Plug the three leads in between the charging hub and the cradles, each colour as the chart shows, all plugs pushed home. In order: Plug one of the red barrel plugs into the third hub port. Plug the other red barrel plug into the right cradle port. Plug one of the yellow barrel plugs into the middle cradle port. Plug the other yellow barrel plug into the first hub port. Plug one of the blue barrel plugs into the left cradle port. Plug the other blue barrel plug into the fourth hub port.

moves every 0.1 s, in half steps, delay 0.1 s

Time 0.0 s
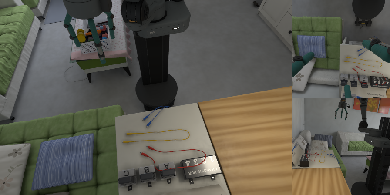C559 R449589357489599499560507580128e473527413

hold
B505500500
B519500500
B535500500
B545500500
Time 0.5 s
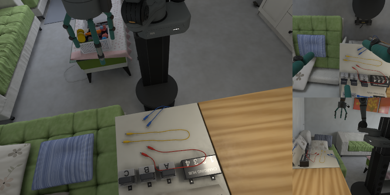C559 R450588353489599498560508580128e473527410

B546500500
B537500500
B518500500
hold
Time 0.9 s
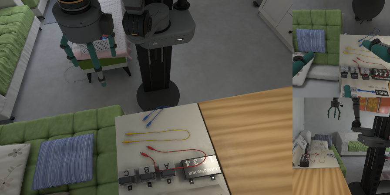C559 R453589333489599499560507580128e476527391

hold
hold
hold
hold
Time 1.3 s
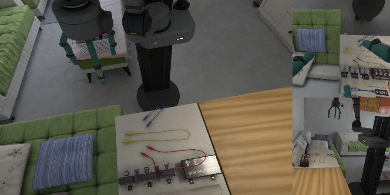C559 R452589335489599499560508580128e476527391

hold
hold
hold
hold
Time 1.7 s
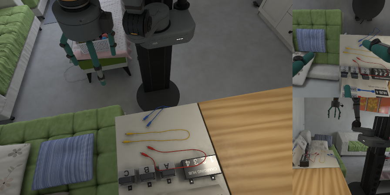C559 R452589335489599499560508580128e476527391

R502502498500500500460
R505502497500500500460
R505502497500500500460
R502502498500500500460
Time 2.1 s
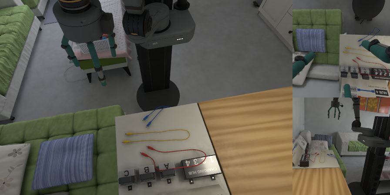C559 R453589334489599499560507580122e476527390

R500500500500500500460
R500500500500500500460
R500500500500500500460
R500500500500500500460
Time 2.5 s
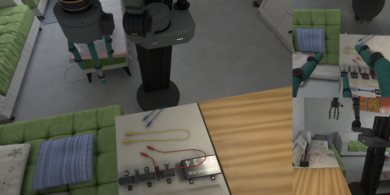C559 R453589334489599499560508580087e476527390

R500500500500500500460
R500500500500500500460
R500500500500500500461
hold
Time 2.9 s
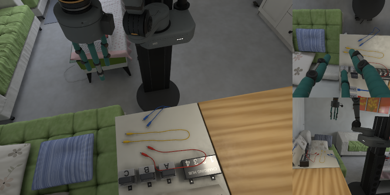C559 R453589334489599499560508580051e476527390

hold
R500502498
R502506490504498503500
R506514479507496505500
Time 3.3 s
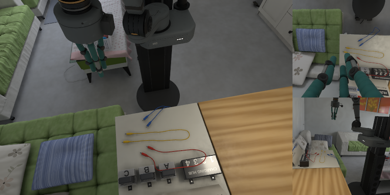C559 R453589334489599499560507580025e476527390

R512520464508496510500e499510457
R518528452509494516500e501516445
R524534443511492520500e512522431
R536542435510490522500e525530423
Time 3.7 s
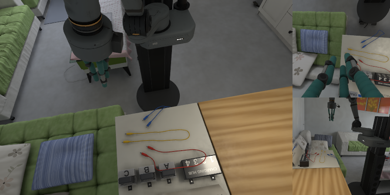C559 R456594326480598506556507583025e477529381

R549548427508488526500e538538419
R562554425505486529500e554546422
R573556427500484533500e567554430
R585558431497482532500e577560442
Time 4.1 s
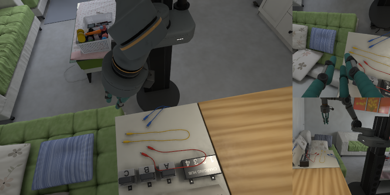C559 R467605310460591510547511588025e485538363

R594558439493480531500e585564456
R596554450489480531500e586566470
R594550461487480526500e582562484
R586546472486482522500e571556498
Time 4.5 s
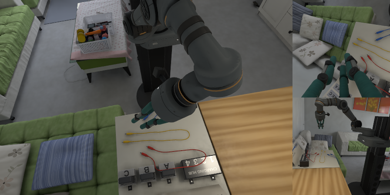C559 R487617298439579499530524592025e503552352

R574540482487482518500e562552503
R559530488490486512500e543542509
R539520495493490507500e532528503
R519510497
